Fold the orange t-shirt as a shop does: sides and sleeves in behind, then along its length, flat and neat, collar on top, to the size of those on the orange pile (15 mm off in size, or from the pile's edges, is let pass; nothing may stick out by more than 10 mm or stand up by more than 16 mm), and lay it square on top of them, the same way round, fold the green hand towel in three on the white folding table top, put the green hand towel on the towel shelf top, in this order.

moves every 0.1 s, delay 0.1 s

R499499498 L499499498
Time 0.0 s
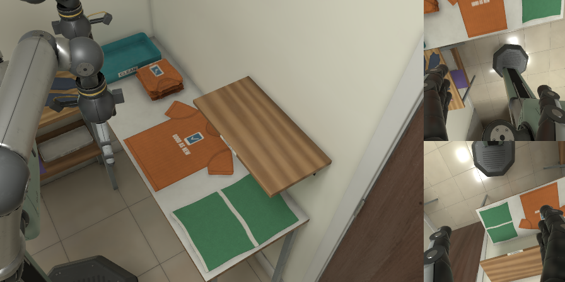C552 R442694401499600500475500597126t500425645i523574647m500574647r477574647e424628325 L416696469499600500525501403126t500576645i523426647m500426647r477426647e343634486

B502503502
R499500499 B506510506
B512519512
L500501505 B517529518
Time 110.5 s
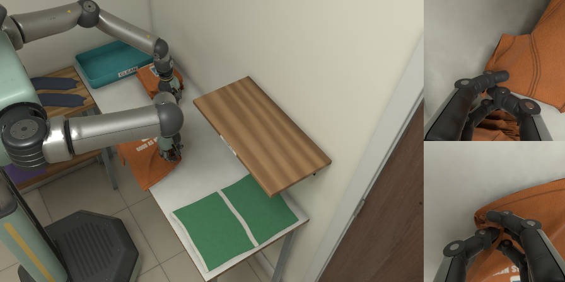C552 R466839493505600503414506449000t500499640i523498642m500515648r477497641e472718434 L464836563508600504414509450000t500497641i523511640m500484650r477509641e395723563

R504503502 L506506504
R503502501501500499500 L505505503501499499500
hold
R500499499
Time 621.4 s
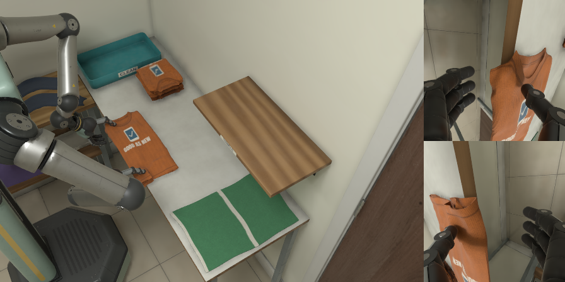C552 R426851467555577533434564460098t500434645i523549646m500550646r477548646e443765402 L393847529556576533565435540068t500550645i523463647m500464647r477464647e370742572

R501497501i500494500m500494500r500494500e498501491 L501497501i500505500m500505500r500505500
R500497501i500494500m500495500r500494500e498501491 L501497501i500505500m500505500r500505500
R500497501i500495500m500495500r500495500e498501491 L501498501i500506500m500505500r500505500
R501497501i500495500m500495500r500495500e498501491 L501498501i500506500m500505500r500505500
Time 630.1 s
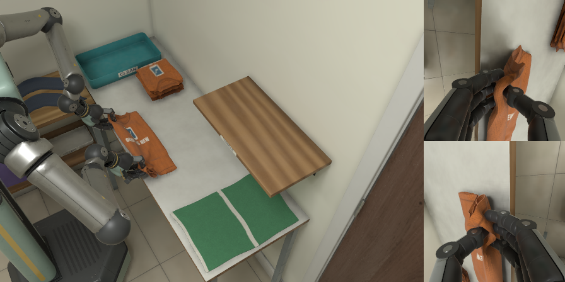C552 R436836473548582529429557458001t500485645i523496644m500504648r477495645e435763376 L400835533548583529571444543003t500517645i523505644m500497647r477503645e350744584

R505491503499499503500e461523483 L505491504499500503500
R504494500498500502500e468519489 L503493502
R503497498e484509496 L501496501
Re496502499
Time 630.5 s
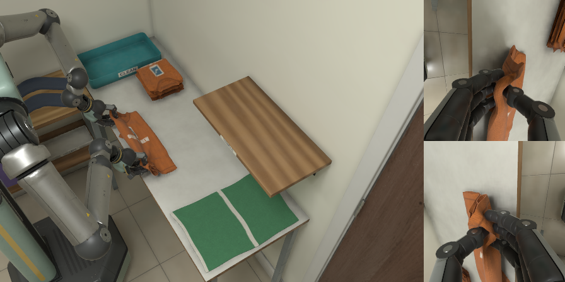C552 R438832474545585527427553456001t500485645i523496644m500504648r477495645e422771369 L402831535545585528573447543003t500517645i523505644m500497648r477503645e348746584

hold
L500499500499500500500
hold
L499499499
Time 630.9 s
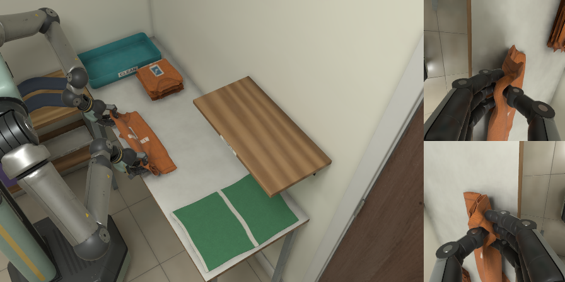C552 R438833474545585527427553456001t500485645i523496644m500504648r477495645e421771369 L402831535545585527573447544003t500517645i523505644m500497648r477503645e347745585

hold
Re508496502
Re515492504
Re515492505
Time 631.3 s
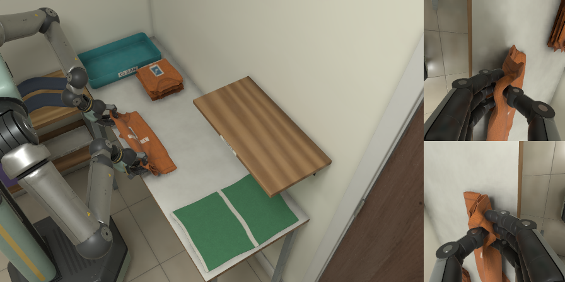C552 R438832474546585527427553456001t500485645i523496644m500504648r477495645e423770369 L402832535545585527573447544003t500517645i523505644m500497648r477503645e347745585

Re513494506
Re514494508
Re514493509
Re514493511
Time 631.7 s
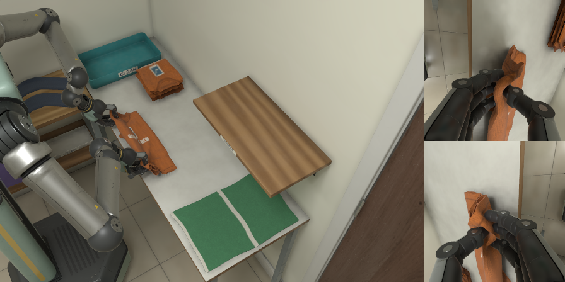C552 R438832474546585528428553456001t500485645i523496644m500504648r477495645e430766372 L402832535545585527573447544003t500517645i523505644m500497648r477503645e347745585

Re515493512
Re517491514
R499501499e518489516
Re519487518
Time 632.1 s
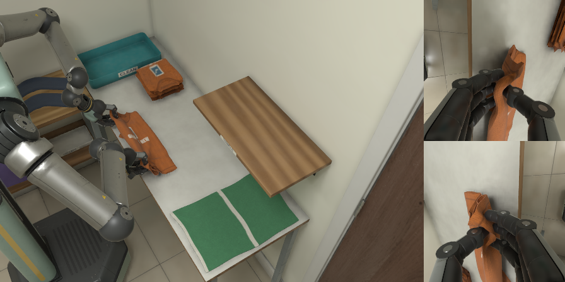C552 R438832474546584528428554456001t500485645i523496644m500504648r477495645e438761378 L402832535545585527573447544003t500517645i523505644m500497648r477503645e347745585

Re519486520
Re519484521
R499501499e519482523
Re520479526
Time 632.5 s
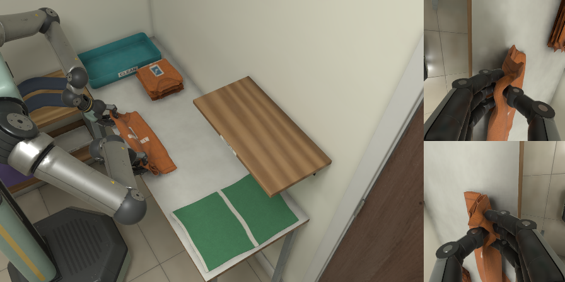C552 R438832474546584528428554456002t500485645i523496644m500504648r477495645e447754386 L402832535545585527573447544003t500517645i523505644m500497648r477503645e347745585

R499500499e519478527
Re518476531
Re518473533
Re515472534
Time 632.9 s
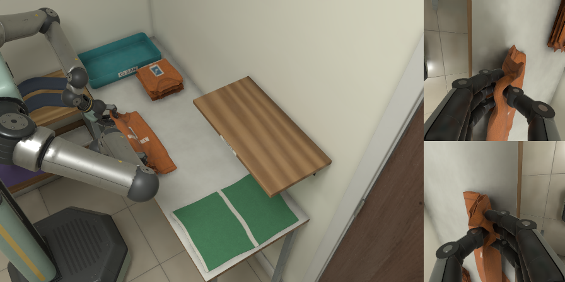C552 R438832474546584528428554456002t500485645i523496644m500504648r477495645e455744398 L402832535545585527573447544003t500517645i523505644m500497648r477503645e347745585

Re513470537
Re510469540
Re506478529
R500499499
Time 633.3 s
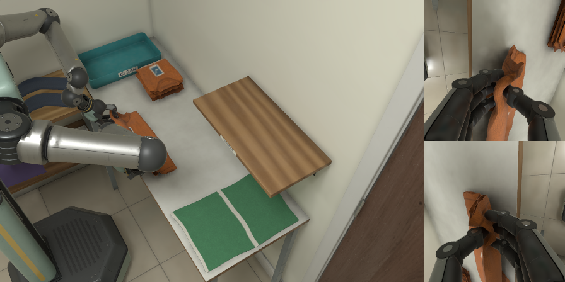C552 R438832474546584528428554456002t500485645i523496644m500504648r477495645e461731414 L402832535545585527573447544003t500517645i523505644m500497648r477503645e347745585

L499499499
hold
hold
hold
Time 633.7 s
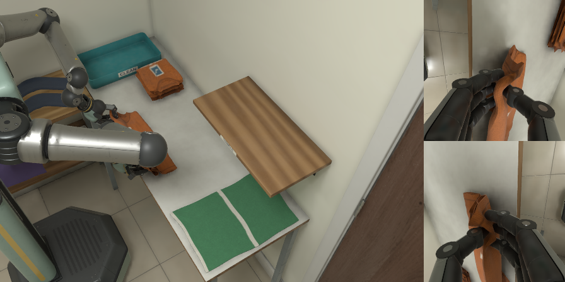C552 R438832474546585528428553456002t500485645i523496644m500504648r477495645e461729416 L402832535545585527573447544003t500517645i523505644m500497648r477503645e347745585

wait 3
R501496501499500501500 L501495500500500501500
R503493502499500502500 L503491502499500502500
R505491503498501503500 L505490502498500503500
R505490503498501504500 L506489503498499503500e509489501
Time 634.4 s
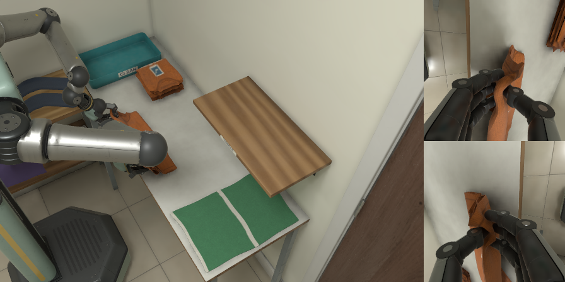C552 R439831474544585527427552456002t500485645i523496644m500504648r477495645e461728416 L402830535544586527574448544003t500517645i523505644m500497648r477503645e348745585

R506488504498500504500 L506488504498499503500e513482502
R507488504498500503500 L507487504498500504500e513478503
R508488504497500504500 L508486504498500504500e514474503
R509488505497500504500 L509486505497500504500e511472503
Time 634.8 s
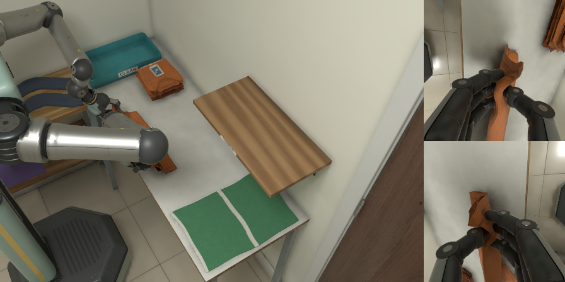C552 R442827476540589524424546455002t500485645i523496644m500504648r477495645e462723415 L405825537539589524576454546003t500517645i523505644m500497648r477503645e352738586

R510488506497500504500 L510486505497500504500e509473503
R510487506497500504500 L511486506497500504500e505479503
R511487506498500505500 L511486506497500504500e503484501
R512487507498500505500 L511486507497500504500e503481502
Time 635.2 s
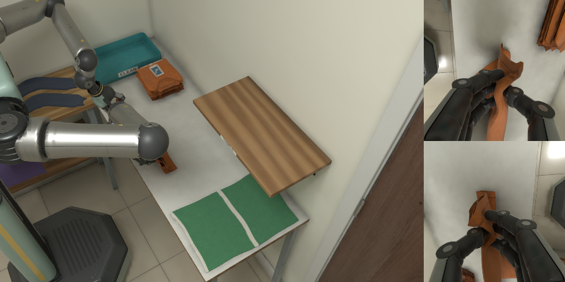C552 R446822479534592520421539453002t500485645i523496644m500504648r477495645e463717414 L410820540534592521579460547003t500517645i523505644m500497648r477503645e356727587

R512487508497500504500 L513486508497500504500e505477501
R513488508497500504500 L514486508497500505500e505482500
R513489509497500504500 L513487508497500505500e504487499
R514489509497500504500 L514488509497500504500
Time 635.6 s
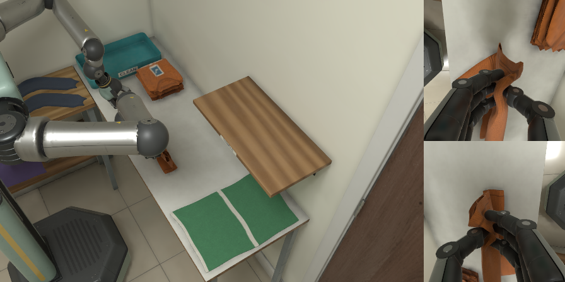C552 R452817482527595516419532451002t500485645i523496644m500504648r477495645e463712413 L415814543527595517581468549002t500517645i523505644m500497648r477503645e358719588

R514490509498500504500 L514489509498500504500
R515491509498500504500 L514489509498500504500
R515491508498500503500 L515490509498500503500
R515491509498500503500 L515490510498500502500
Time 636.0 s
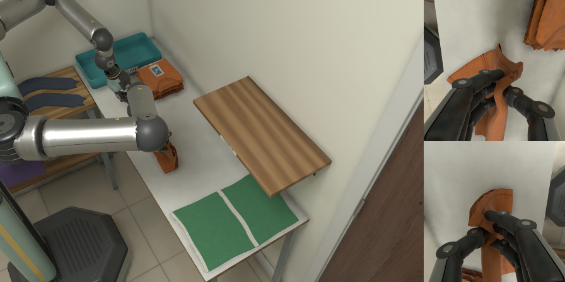C552 R459813486521597513417524450002t500485645i523496644m500505649r477495645e463709414 L422810547521597513583475550002t500517645i523505644m500497648r477503645e360715587

R516492509498501503500 L515491510498500503500
R515494509498501503500 L515493509498500503500
R514496509499500502500e499497511 L515495509498500502500
R513497508499500502500e499497510 L514496509499500501500
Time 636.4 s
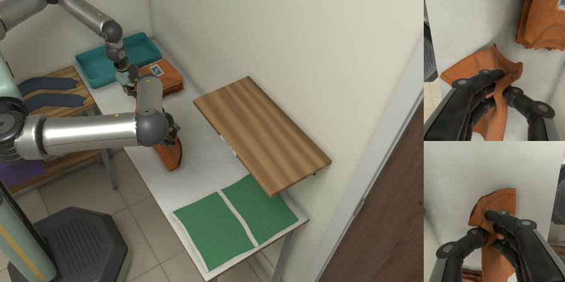C552 R466810490516598510415519450002t500486645i523496644m500505649r477495645e463707417 L429807551516598510584481550002t500517645i523505644m500497648r477503645e362712586

R513497507e499498509 L513497509500500501500
R512498507 L512498508
R510499506 L512499508
R509500506 L512499507
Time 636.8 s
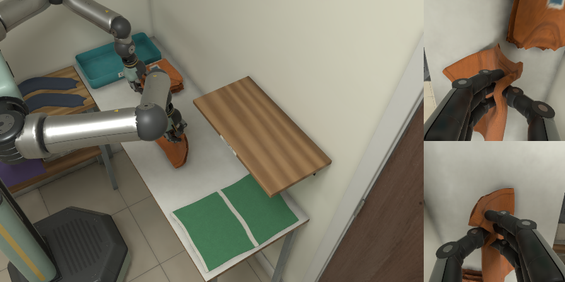C552 R472810494514599509415517450002t500486645i523496644m500505649r477496645e463706421 L435806555514599509585483551002t500517645i523505644m500497648r477503645e365712584

R509499506 L510499506
R508499505 L509499506
R507499504 L508499506
R505499503 L507499505
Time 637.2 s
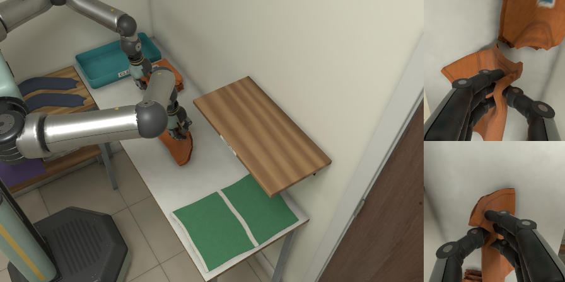C552 R476810496514599509415517450002t500486645i523496644m500505649r477496645e462706423 L440806558514599509585483551002t500517645i523505644m500497648r477503645e367712582

L504499502
R500499500
hold
R499499499
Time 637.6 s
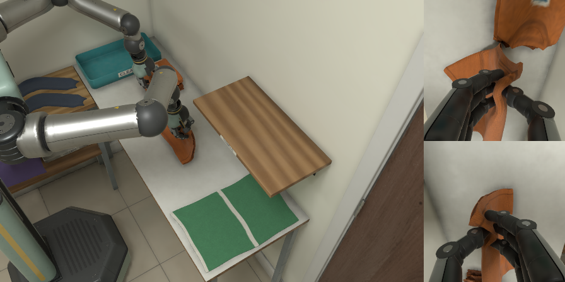C552 R478810497514599509415517450002t500486645i523496644m500505649r477495645e462706424 L443806559515598509585483551002t500517645i523505644m500497648r477503645e369712581

hold
hold
L499499500
L499499501
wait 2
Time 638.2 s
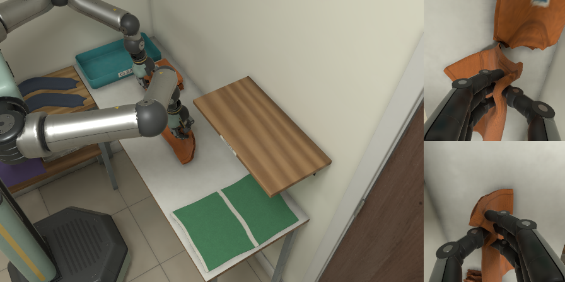C552 R478810497514599509415517450002t500486645i523496644m500505649r477496645e462706424 L443806560515598509584483551002t500517645i523505644m500497648r477503645e368712581

hold
R498502499 L498503499
R498506498 L497506498
R497508498 L495508498
R496509497 L495510497
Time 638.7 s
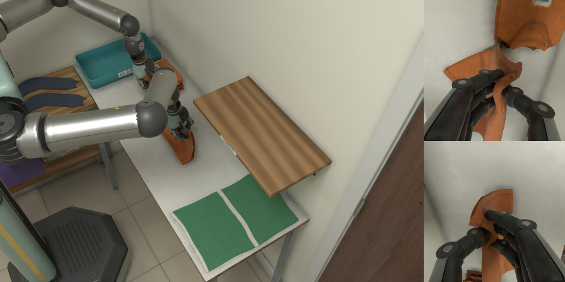C552 R477811497515599509415517450002t500486645i523496644m500505649r477496645e462707424 L443807560515598509584483551002t500517645i523505644m500497648r477503645e368713581

R495510497 L494511497
R495511496 L494511497
R494511496 L494511496
R493510496501500499500 L493511495500500499500
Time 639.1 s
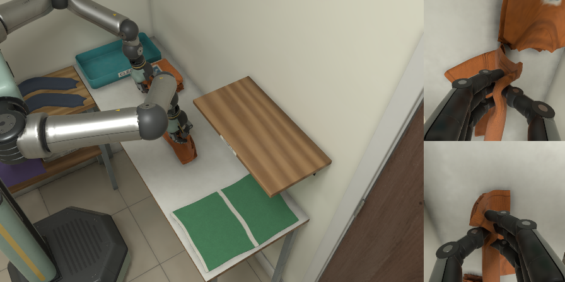C552 R476816496515599509415517450002t500486645i523496644m500505649r477496645e462710424 L441812558515598509584483551002t500517645i523505644m500497648r477503645e368715581

R493509495 L492511496501500498500
R493508495501500499500 L492510496
R493507496501500498500 L492509495
R493507496 L492508496501500499500
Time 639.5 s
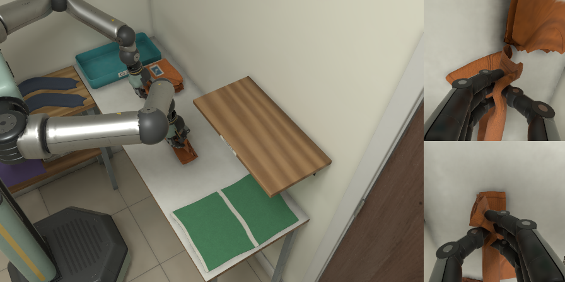C552 R473820495516598510415519450002t500486645i523496644m500505649r477496645e462712422 L438817557516598510584481550002t500517645i523505644m500497648r477503645e366719582

R493506496 L493507496
R494504496 L495504497
R497502497500500499500 L496502498
R499500499
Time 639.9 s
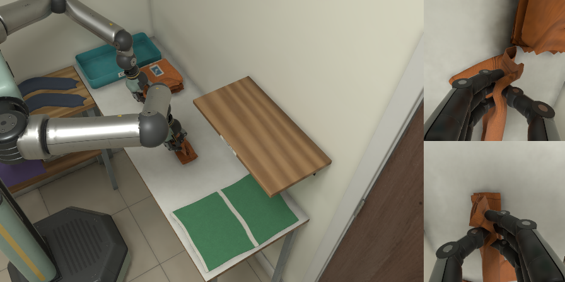C552 R470823493517598510416520450002t500486645i523496644m500505649r477496645e463714421 L435821555517598511584480550002t500517645i523505644m500497648r477503645e365720583

hold
hold
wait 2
R497501498501500500500 L498501498500499499500
R496503498501500499500 L496504498501499498500
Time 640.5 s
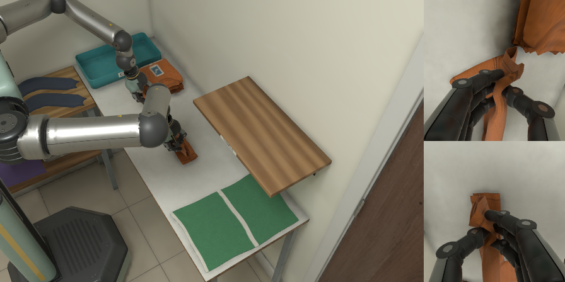C552 R470823493518598510416520450002t500486645i523496644m500505649r477496645e462714422 L435821555517598511584480550002t500517645i523505644m500497648r477503645e365721583

R495505497 L495506497
R495505496501500499500 L495506497501500499500
R495506496501500498500 L494506497501500499500
R494507496501500498500 L493507496501500498500e499503500
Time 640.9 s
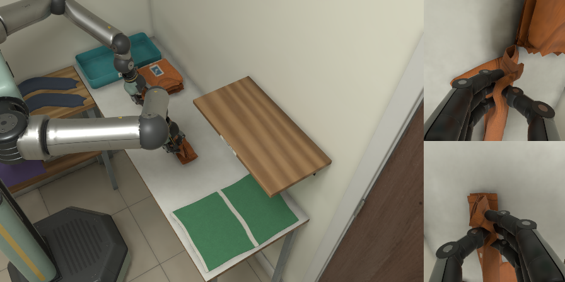C552 R469826492519598511416522450002t500486645i523496644m500505649r477496645e463716420 L433823554519597512583477551002t500517645i523505644m500497648r477503645e364722583

R493507496501500498500 L493508496501500498500e498503501
R493508495501500498500 L493508496501500498500
R493508495501500498500e500503500 L492509496501500498500
R492509495502500498500 L492510495501500498500
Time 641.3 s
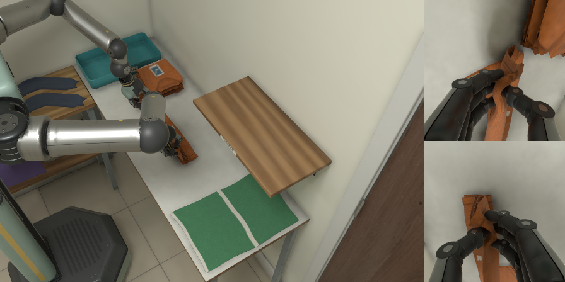C552 R466829491522597513417525450002t500486645i523496644m500505649r477495645e462718419 L431827553522597513583475550002t500517645i523505644m500497648r477503645e363724584

R492508496502500498500 L492509496502500497500
R492509495502500497500 L492509496502500497500
R493509495502500496500 L492510495502500497500
R493509495502500497500 L492510495502500497500
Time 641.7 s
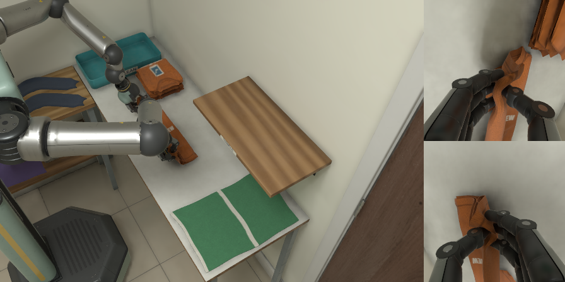C552 R463833489525596515418529451002t500486645i523496644m500505649r477495645e462720418 L428831551525596516582470550002t500517645i523505644m500497648r477503645e361727584

R492508495502500497500 L492509495502500497500
R492507495502500497500 L492508495502500497500
R492507495502500497500 L491506495502500497500
R492507495502500497500 L492506496502500497500
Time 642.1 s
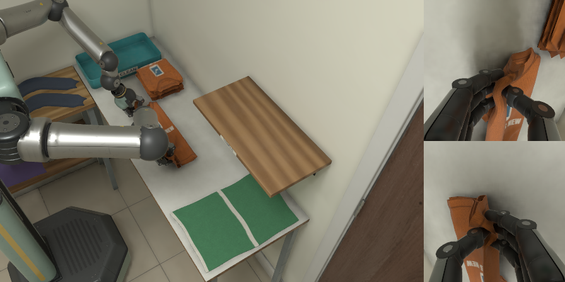C552 R460837487529594518419534452002t500486645i523496644m500505649r477495645e462723417 L425836549529594518580466549002t500517645i523505644m500497648r477503645e360730584

R492505495502500497500 L492505496502500497500
R493504495 L492504495502500497500
R493503496501500498500 L493503496
R494503497501500498500 L495503497501500499500
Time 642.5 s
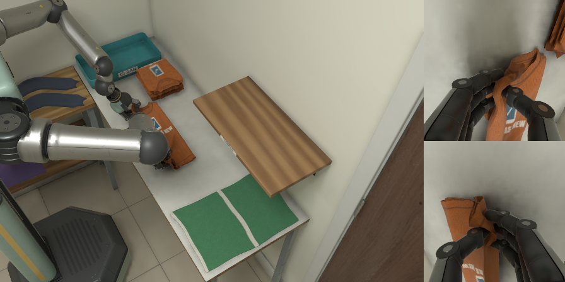C552 R458840485533592520421538453002t500486645i523496644m500505649r477495645e462726416 L422838547533592520579461548002t500517645i523505644m500497648r477503645e358733585

L497502498
L498500498500500499500
R499499499
L499499500
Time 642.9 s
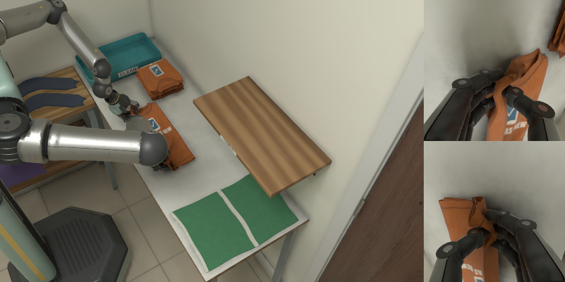C552 R456841485534592521421540453002t500486645i523496644m500505649r477495645e461727416 L421839546535591521578459547002t500517645i523505644m500497648r477503645e357734585

hold
R500499499
R499499499t500511495i500499499m500490495r500500499 Lt500489496i500501500m500508496r500502499
R498499499t500503498i500510502m500501498r500511502 L498499499t500497498i500489502m500497498r500491501
R497499498t500491500i500525503m500512499r500521502 L497499498500500501500t500508500i500475503m500487499r500483501
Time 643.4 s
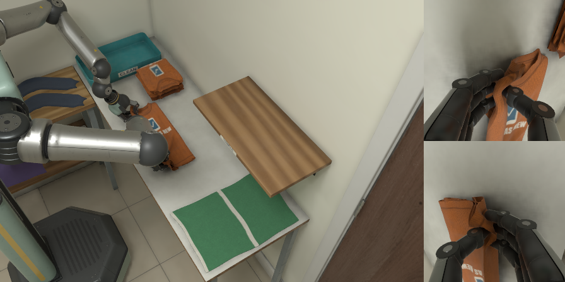C552 R456841484534592521421540453002t500485645i523496644m500505648r477496645e461727416 L420839546535591521578459547003t500517645i523505644m500497648r477503645e357734585

R496499497t500485501i500529502m500517499r500525502 L495499497499500501500t500513500i500470502m500483499r500472501
R495499497499500501500t500484501m500521499 L495499497499500501500t500514501m500478500r500477501
R495498497t500490500i500512499m500515499r500515500 L495499497499500501500t500508501m500485500
R495498498500500501500i500505500m500508500 L495499496499500501500i500495500
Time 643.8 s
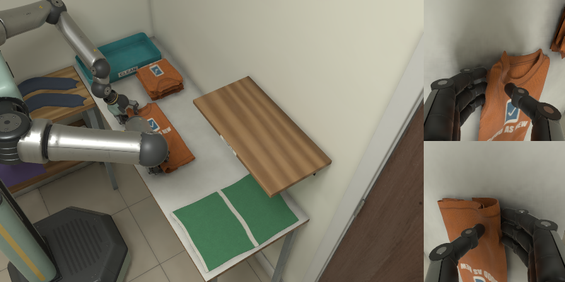C552 R455841483534592520421540453022t500477645i523520647m500517647r477517647e461727415 L419839546534592521579460547023t500524645i523480647m500484646r477482647e357734585

R495499497500500501500m500503500 L495500496499500502500t500501500
R494499497499500502500 L495500496499501502500
R494500496498500503500i500501500 L494499497498500503500
R494500497498500503500 L494499497498500503500
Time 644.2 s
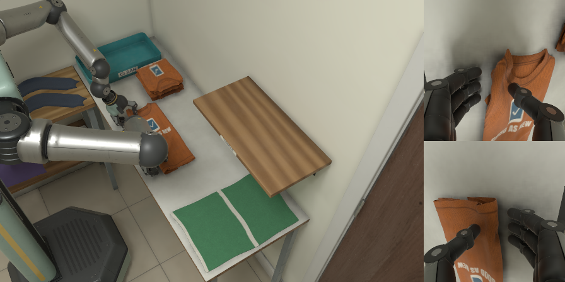C552 R452840482532593519420537452040t500470645i523527647m500528647r477528647e461727415 L417839544531593519580463548040t500529645i523473647m500472647r477473647e357734585

R494499497498500503500 L495499496498500503500
R494499497498500504500 L494500496498500503500
R495499497498500504500 L495499497498500504500
R495499497498500503500 L495499497498500504500e504496499
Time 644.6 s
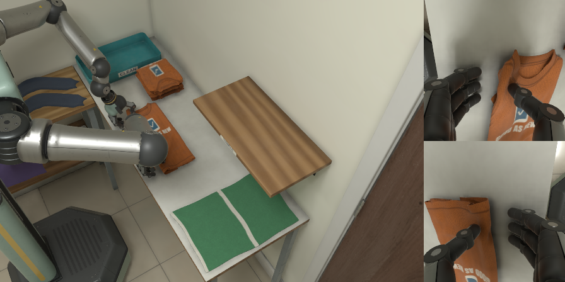C552 R450841481527595516419531451041t500470645i523528647m500528647r477528647e461727415 L415839543527595516581469549040t500529645i523473647m500472647r477472647e357734585

R495499497497500503500 L495499496497500504500
R495500497497500504500 L495499497497500504500
R496500497498500504500 L496499498498500504500
R497499497498500504500 L496499498498500503500
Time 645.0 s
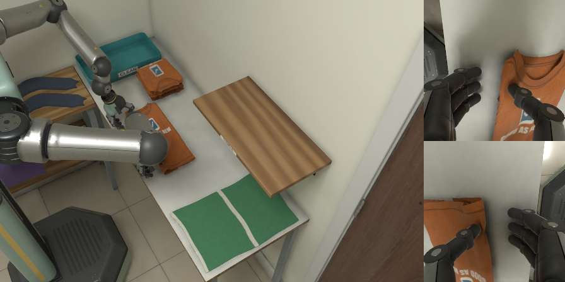C552 R448841480521597513417525450041t500470645i523528647m500528647r477528647e461726416 L412839542521597512583476550040t500529645i523473647m500472647r477472647e358732585

R497499497498500503500 L497499497498500503500
R497499498498500502500 L497499498
hold
hold
